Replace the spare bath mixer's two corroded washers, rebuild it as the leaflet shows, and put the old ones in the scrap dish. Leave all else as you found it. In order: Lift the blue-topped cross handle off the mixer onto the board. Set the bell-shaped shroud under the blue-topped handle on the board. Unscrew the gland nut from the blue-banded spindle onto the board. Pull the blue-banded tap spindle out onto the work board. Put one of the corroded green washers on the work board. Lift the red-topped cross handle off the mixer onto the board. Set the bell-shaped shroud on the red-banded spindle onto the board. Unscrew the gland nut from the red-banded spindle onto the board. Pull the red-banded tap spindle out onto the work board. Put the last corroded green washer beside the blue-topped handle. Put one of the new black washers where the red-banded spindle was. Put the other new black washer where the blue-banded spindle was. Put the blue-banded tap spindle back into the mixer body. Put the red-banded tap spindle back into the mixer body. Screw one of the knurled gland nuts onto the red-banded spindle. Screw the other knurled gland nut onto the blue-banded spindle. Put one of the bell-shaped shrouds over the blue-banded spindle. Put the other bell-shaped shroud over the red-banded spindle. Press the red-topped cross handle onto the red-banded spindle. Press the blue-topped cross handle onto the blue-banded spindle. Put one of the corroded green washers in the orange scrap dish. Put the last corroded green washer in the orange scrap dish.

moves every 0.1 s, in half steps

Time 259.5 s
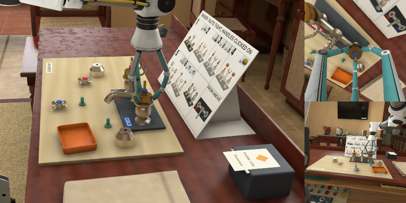C527 R500628517500600500544500410044t500472700i524514700m475514700e423541471

Rt500507498i491494497m509495497
Rt500515496i481489494m519489494
Rt500522493i474485489m527484490
R496500501500506500500m526486491
R497498500500542500500i474485490m526486491e499510506
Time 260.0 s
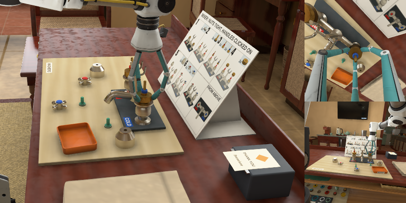C527 R500629517500600500541500409040t500474698i523513699m477513699e423542471

R497498500500582500500
R497498500500610500500m525485491
R497498500500620500500
R497498500500622500500
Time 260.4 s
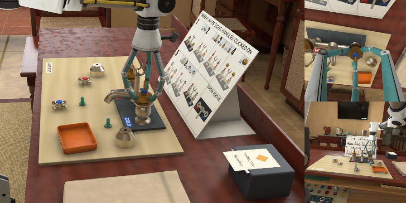C527 R500629517500600500477500403040t500474699i523512699m477513699e422543472

R497498500500622500500
R497498500499622498500i473487490
R496498501499622498500
R496498501500622500500
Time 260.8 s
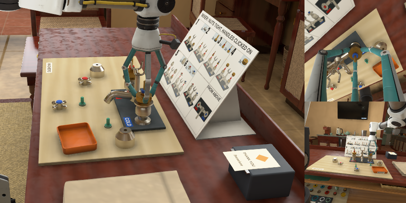C527 R500629517500600500417500445040t500474699i523513699m477513699e422544472

R496498501500622500500
R496498501500622500500
R496498501500622500500
R496498501500622500500
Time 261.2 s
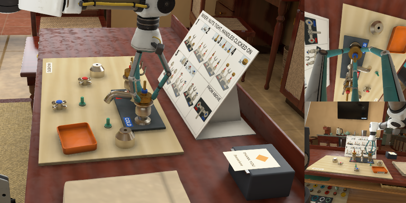C527 R500629516500600500402500517040t500474699i522513699m477513699e422545472

R497498502500624500500
R497498502500624500500
R497498502500622500500
R497498502500622500500
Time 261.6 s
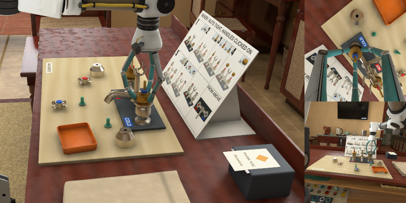C527 R500629516500600501441499581040t500475698i523513699m477513699e421547472

R497498502499616498500e500512510
R497498502499580498500
R497498502500540500500
hold
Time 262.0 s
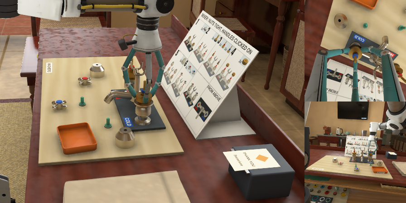C527 R500629516500600500482500598040t500475698i523513699m477513699e421548473

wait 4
R497496502
Rt500519495i472487490m525484491
hold
hold
R497496502499546498500
